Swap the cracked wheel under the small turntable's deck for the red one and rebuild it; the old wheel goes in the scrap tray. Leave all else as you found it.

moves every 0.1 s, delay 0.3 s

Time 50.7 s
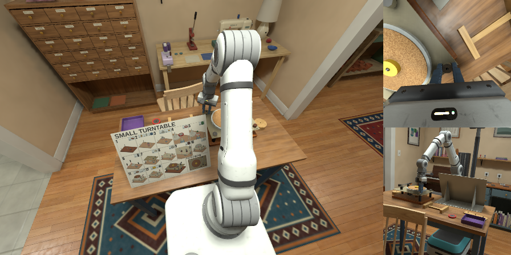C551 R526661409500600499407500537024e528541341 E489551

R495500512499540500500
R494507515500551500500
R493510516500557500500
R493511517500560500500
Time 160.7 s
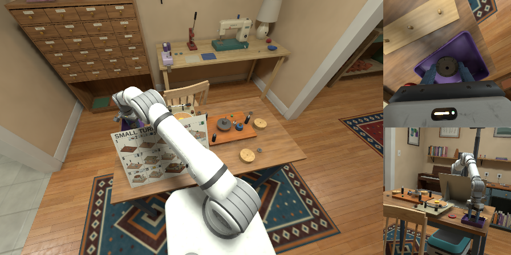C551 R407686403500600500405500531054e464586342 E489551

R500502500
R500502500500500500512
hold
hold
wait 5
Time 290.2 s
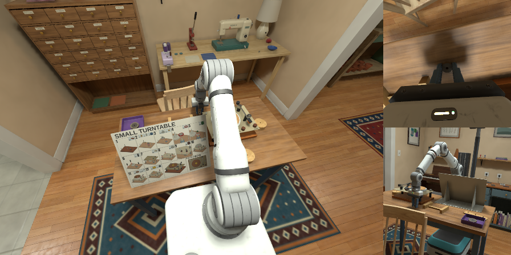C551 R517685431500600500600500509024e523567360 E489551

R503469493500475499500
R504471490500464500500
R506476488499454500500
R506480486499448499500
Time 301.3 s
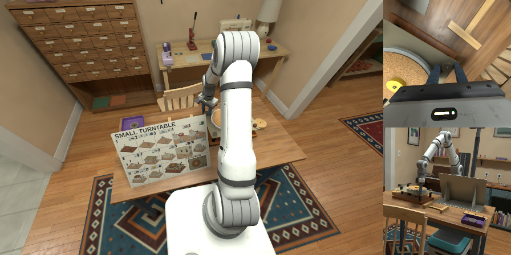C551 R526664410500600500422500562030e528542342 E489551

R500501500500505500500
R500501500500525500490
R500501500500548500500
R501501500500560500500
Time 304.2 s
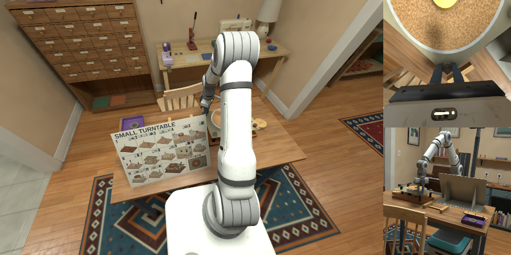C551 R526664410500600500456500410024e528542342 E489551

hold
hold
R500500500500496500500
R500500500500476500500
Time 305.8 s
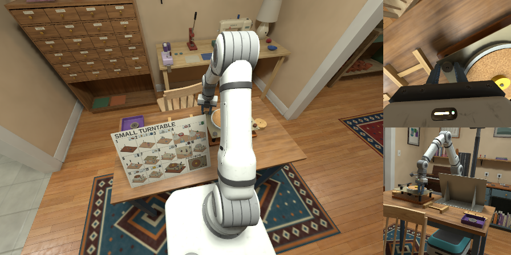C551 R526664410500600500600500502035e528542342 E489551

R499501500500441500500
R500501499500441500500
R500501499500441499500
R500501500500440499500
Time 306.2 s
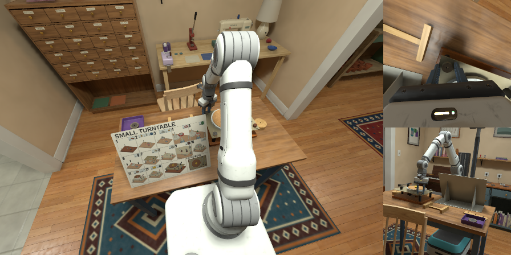C551 R526664410500600500564500577035e528542342 E489551

R500501500500440500500
R500501500500441500500
R500501500500441500500
R500501500500441499500
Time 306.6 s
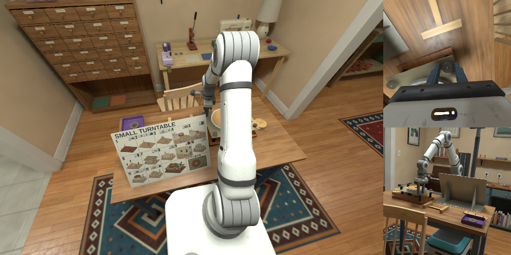C551 R526664410500600500483500599035e528542342 E489551

R500501500500445499482
R500500500500464500500
hold
hold
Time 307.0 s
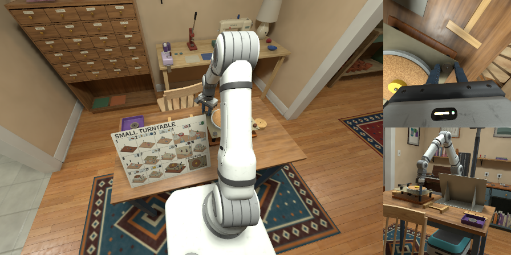C551 R526664410500600500416500554035e528542342 E489551

hold
hold
R500501500500504500500
R500501500500525500490
R500501500500548500500
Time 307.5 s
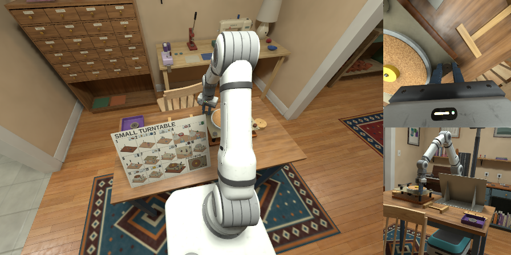C551 R526664410500600500410500543024e528542342 E489551

R500501500500560500500
R500501500500562500500
R500501500500562501500
R500501499501562501500
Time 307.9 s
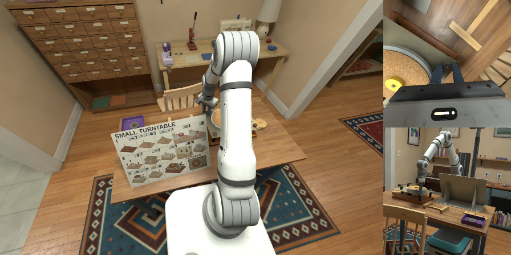C551 R526664410500600500438500579024e528542342 E489551

R500501499501562500500
R500501499500562500500
R500501499500562500500
R500501499500562500500
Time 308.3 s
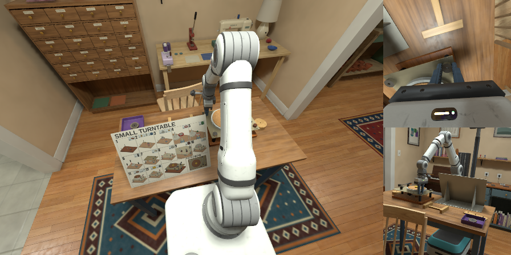C551 R526664410500600500523500597024e528542342 E489551

R500501499500562501500
R500501499500563501500
R500501499500563501500
R500501499500562501500
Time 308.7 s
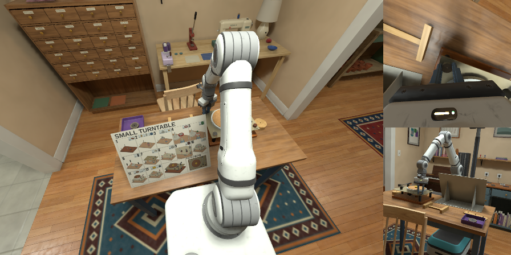C551 R526664410500600500590500543024e528542342 E489551

R500501499501562501500
R500501499501562501500
R499501499500562501500
R499501499500562501500
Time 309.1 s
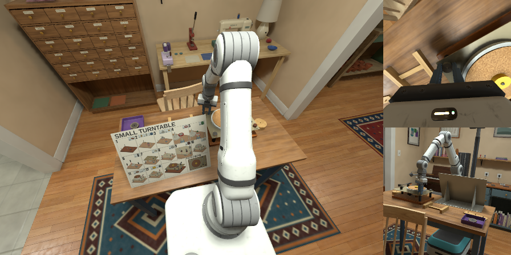C551 R526664410500600500590499456024e528542342 E489551

R499501499501563501500
R499501499501563501500
R499501499501562501500
R499501499501558501500
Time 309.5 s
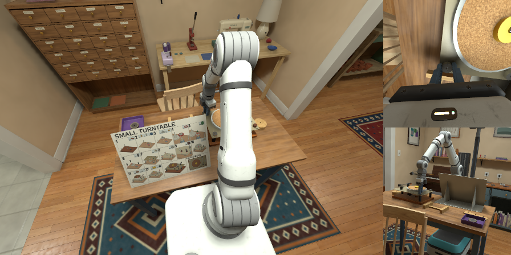C551 R526664410501600500533500406024e528542342 E489551

R499501499501537501500
R499501500500515500500
hold
hold
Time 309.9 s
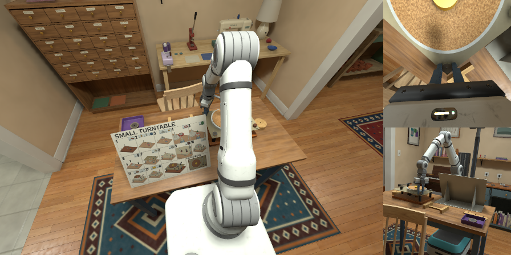C551 R526664410500600500448500415024e528542342 E489551

R499501500500499500511
hold
hold
hold
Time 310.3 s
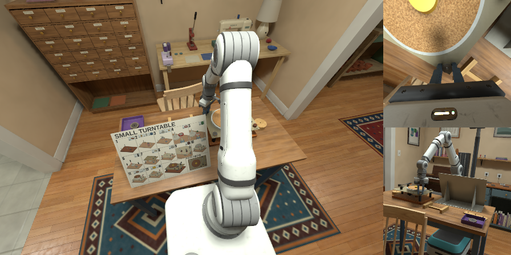C551 R526664410500600500437500422024e528542342 E489551

R500501500500496500500
R501501499500476500500
R500501499500454500500
R500501500500443500500
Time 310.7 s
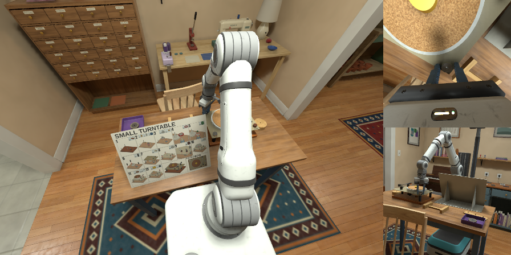C551 R526664410500600500439500421035e528542342 E489551

R500501500500441500500
R500501500500441500500
R500501500500441500500
R500501500500441500500
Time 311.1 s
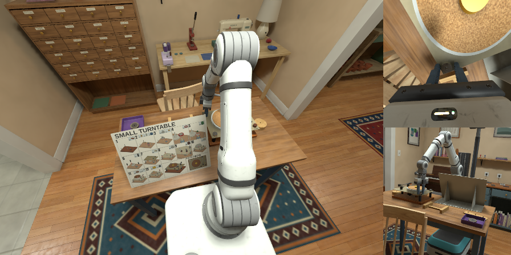C551 R526664410500600500497500400035e528542342 E489551

R500501500500441499500
R500501500500441499500
R500501500500441500500
R500501500500441500500
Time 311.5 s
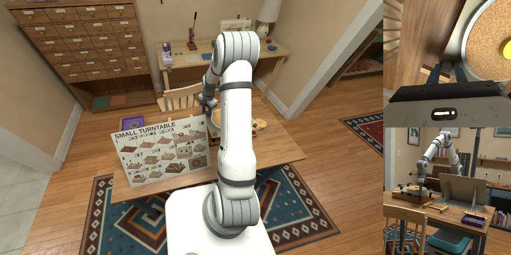C551 R526664410500600500580500440035e528542342 E489551

R501501500500440499500
R500501499500440499500
R500501500500441500500
R500501500500441500500
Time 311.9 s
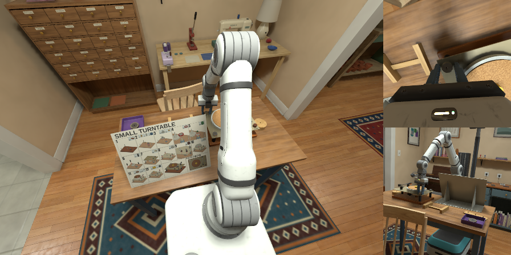C551 R526664410500600500598500522035e528542342 E489551

R500501500500441499500
R500501499500441499500
R500500500500441500500
R500501500500441500500
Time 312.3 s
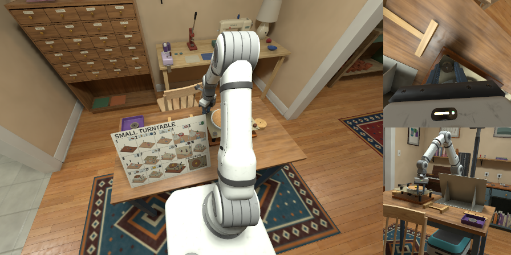C551 R526664410500600500547500588035e528542342 E489551

R500501500500441499500
R500501500500440499500
R500501500500444500482
R500501500500465500500
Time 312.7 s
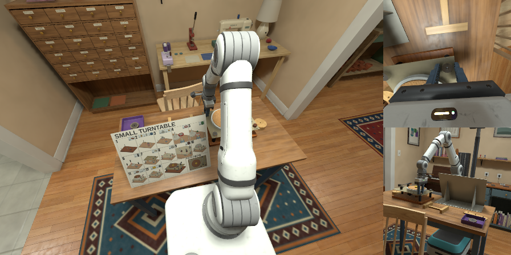C551 R526664410500600500465500594035e528542342 E489551

R500501499500487500500
hold
R500501500500500500500
hold
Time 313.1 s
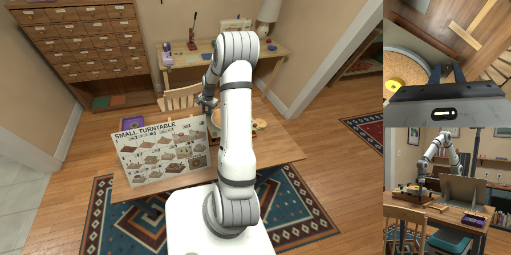C551 R526664410500600500422500563025e528542342 E489551

R500501500500504500500
R500501500500525500490
R500501500500548500500
R500501500500560501500
R500501499500562501500
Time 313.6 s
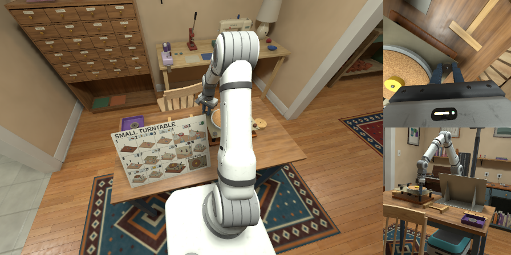C551 R526664410500600500426500567024e528542342 E489551

R500501499500562501500
R500501499500562500500
R500501499500562500500
R500501499501562501500
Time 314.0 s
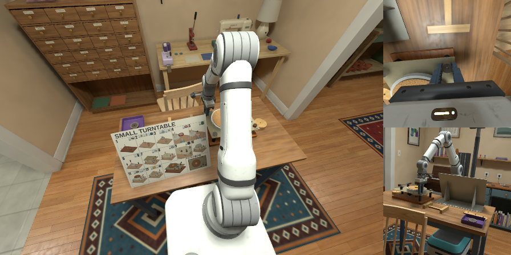C551 R526664410500600500501500600024e528542342 E489551

R500501499501562501500
R500501499500563500500
R500501499500563500500
R500501499500562501500
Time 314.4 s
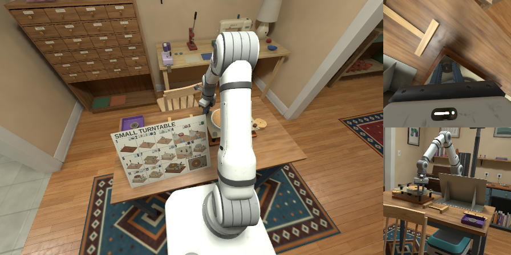C551 R526664410500600500571500570024e528542342 E489551

R500501499500562501500
R500501499500562501500
R500501499500562501500
R499501499500562501500
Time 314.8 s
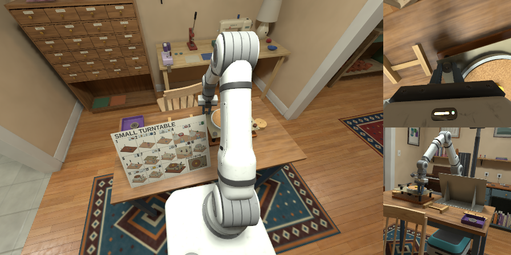C551 R526664410501600500597499477024e528542342 E489551

R499501499501562501500
R499501499501562501500
R499501499501563501500
R499501499501563501500
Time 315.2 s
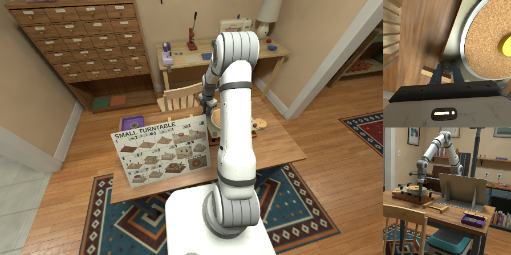C551 R526664410501600499542499409024e528542342 E489551

R499501499501562501500
R499501499501558501500
R499501500501537500500
R499501500500515500500
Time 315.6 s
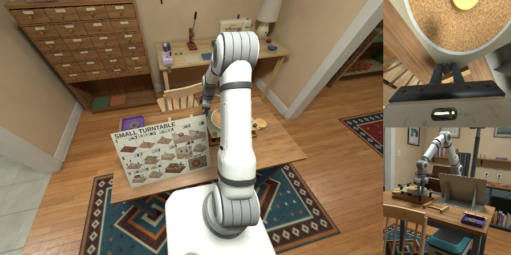C551 R526664410500600499465500406024e528542342 E489551

hold
hold
R499501500500499500511
hold
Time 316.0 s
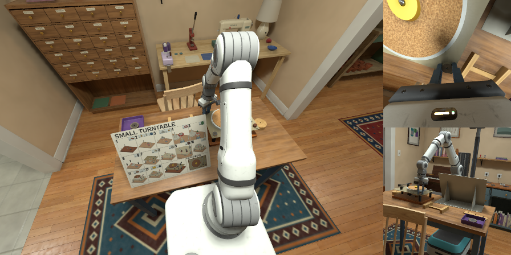C551 R526664410500600500421500439024e528542342 E489551

hold
hold
R501500500500496500500
R501501500500475500500
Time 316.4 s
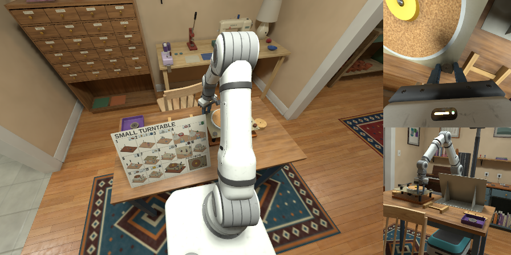C551 R526664410500600500421500439035e528542342 E489551

R500501500500452500500
R500501499500440500500
R500501499500438500500
R500501500500438500500
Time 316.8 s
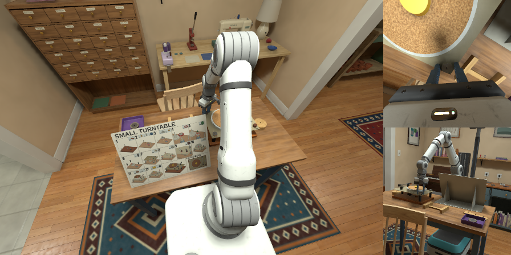C551 R526664410500600500447500415035e528542342 E489551

R500501500500438500500
R500501500500438500500
R500501500500438499500
R500501500500438499500
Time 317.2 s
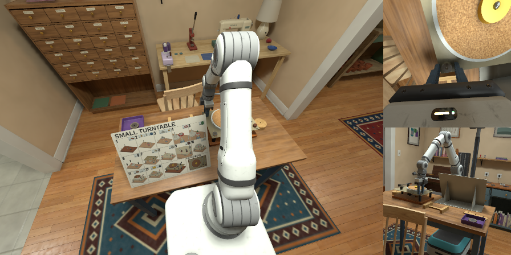C551 R526664410500600500533500405035e528542342 E489551

R500501500500438500500
R500501500500438500500
R500501500500438500500
R500501500500438499500
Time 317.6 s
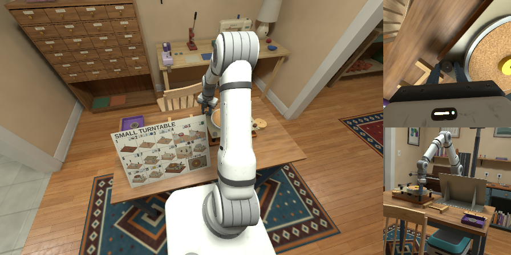C551 R526664410500600500594500467035e528542342 E489551

R500501500500438499500
R500500499500438500500
R500500499500438500500
R500501500500438499500
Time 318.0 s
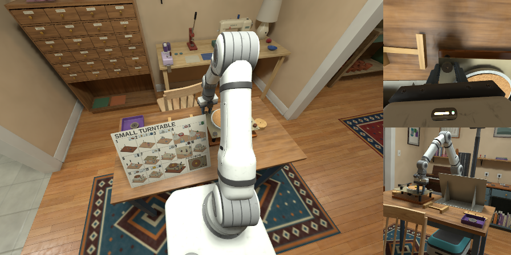C551 R526665410500600500585500553035e528542342 E489551

R500501500500437499500
R500501500500437500500
R501501500500438500500
R500501500500438499500
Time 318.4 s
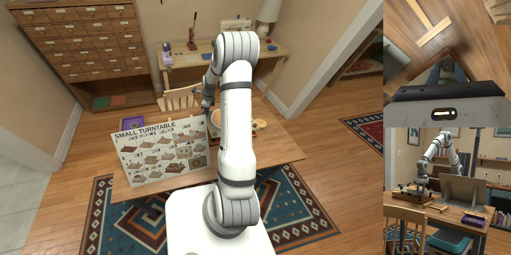C551 R526664410500600500511500599035e528542342 E489551

R500501500500438499500
R500501500500438500500
R500501500500442500482
R500501500500463500500
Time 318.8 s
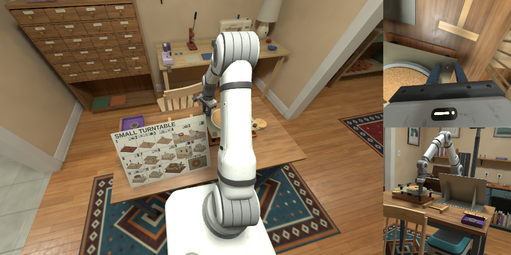C551 R526664410500600500429500571035e528542342 E489551

R500501499500486500500
R500501500
R500501500500504500500
R500501500500525500500
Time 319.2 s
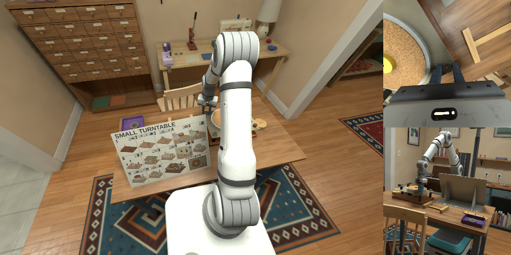C551 R526664410500600500403500523025e528542342 E489551

R500501500500548500490
R500501500500560500500
R500501500500562501500
R500501500500562501500
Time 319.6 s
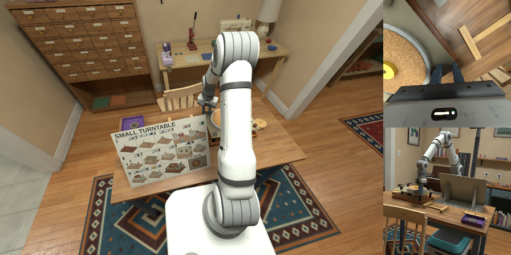C551 R526664410500600500416500555025e528542342 E489551

R500501499500562500500
R500501499500562500500
R500501499500562500500
R500501499500562500500
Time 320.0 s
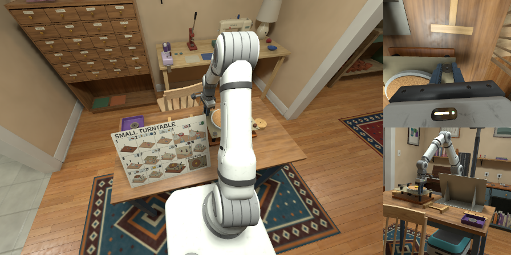C551 R526664410500600500490500600025e528542342 E489551

R500501499500562500500
R500501499500562500500
R500501499500562500500
R500501499500563500500
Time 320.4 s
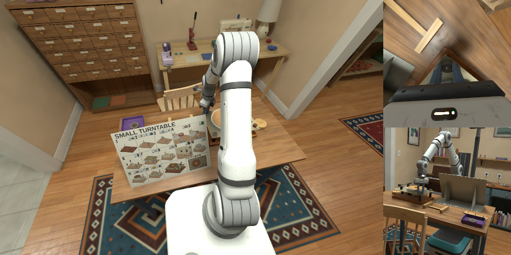C551 R526665410500600500571500570025e528542342 E489551

R500501499500563501500
R500501499500562501500
R500501499500562500500
R500501499500562500500
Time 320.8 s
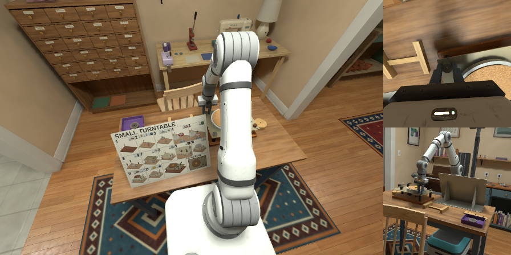C551 R526665410500600500599500487024e528542342 E489551

R500501499500563501500
R500501499501563501500
R500501499500560500500
R500501499500540500490
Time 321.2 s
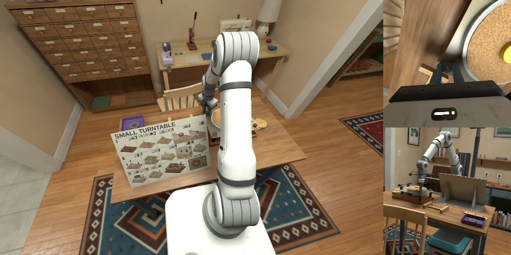C551 R526665410500600500553500415024e528542342 E489551

R500501499500517500500
hold
hold
hold
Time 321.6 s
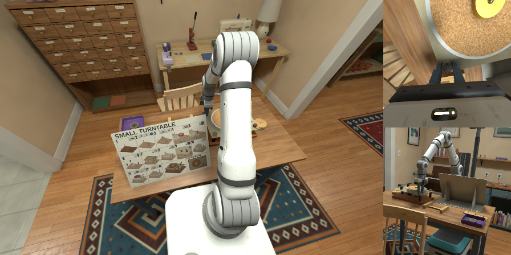C551 R525665410500600500499500400025e528542342 E489551

hold
R501501499500523500500
R501501499500542500500
R501501499500534500500
hold
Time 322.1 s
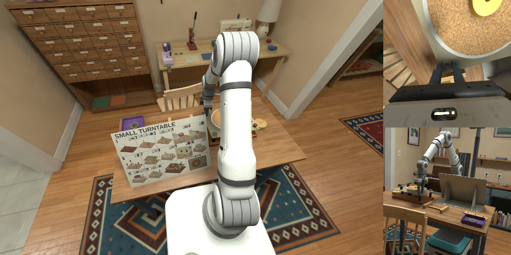C551 R526665410500600500487500401025e528542342 E489551

hold
R500501499500502500500
hold
hold
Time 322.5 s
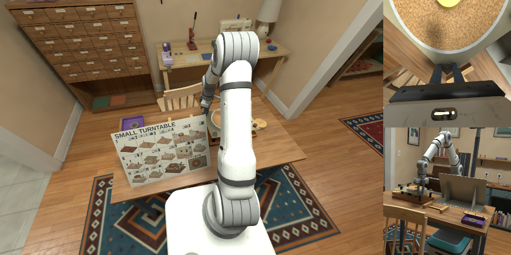C551 R526665410500600500460500408025e528542342 E489551

R500501499500501500510
hold
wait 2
R500499500
R500492500
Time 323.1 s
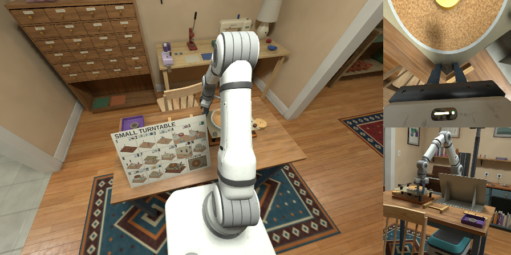C551 R526665409500600500459500409035e528542342 E489551

R500483500
R501475499500499500500
R503471497500497500540
R508471492500492500540
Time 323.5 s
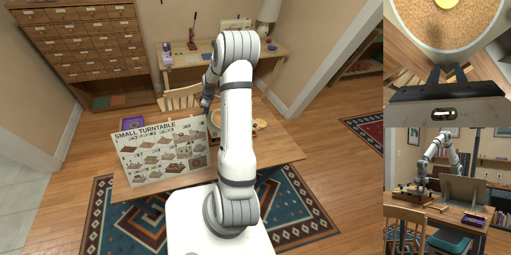C551 R526661409500600500459500409035e528540340 E489551

R514473487500486500540
R521471482500480500533
R524469478499476500500
R523470478499477500500
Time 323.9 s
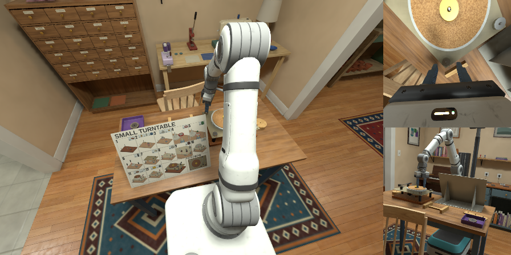C551 R529649407500600500469500405055e530534332 E489551

R520475482500480500500
R514483488500486500500
R509490492499491500500
R504496496499496499500
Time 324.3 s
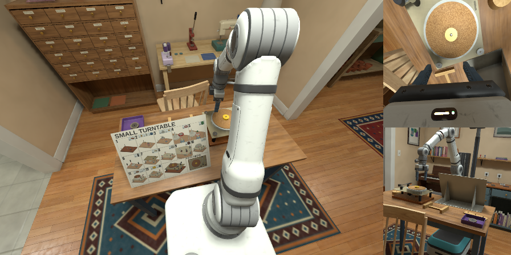C551 R538636398500600501501501400079e533526321 E489551

hold
R500501500500500500500
hold
hold
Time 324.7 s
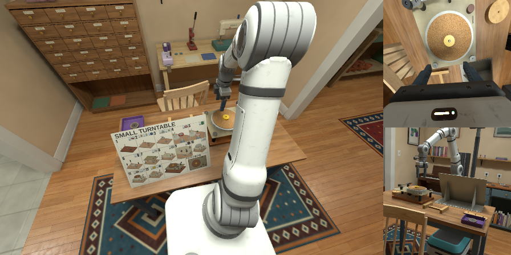C551 R540633396500600500509500400079e534525318 E489551

hold
hold
hold
hold
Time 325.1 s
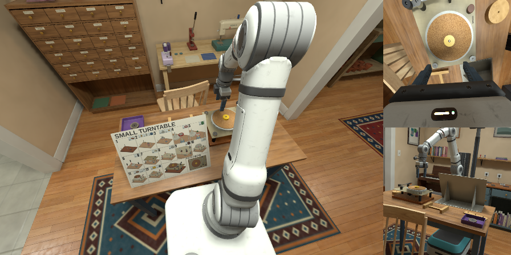C551 R540633396500600500509500400079e534525318 E489551

hold
hold
hold
hold
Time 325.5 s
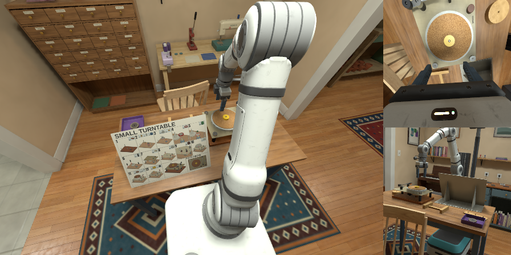C551 R540633396500600500509500400079e534525318 E489551

hold
hold
hold
hold
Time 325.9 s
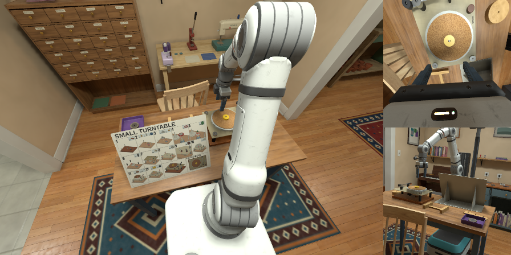C551 R540633396500600500509500400079e534525318 E489551

done
